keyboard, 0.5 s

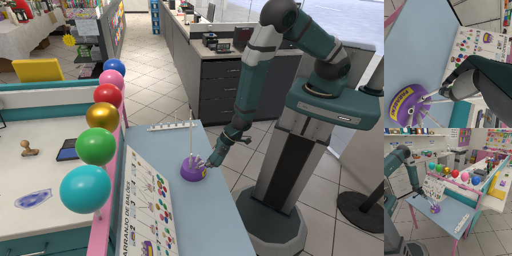R 86 653 622, -40 82 42, -39 26 -88, 0, tips 16 36 124, 16 55 126, 6 44 68. Base. Camera 673, 2 60 80, 100 -3 0

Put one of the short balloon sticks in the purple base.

> a3 f5 w3 e1
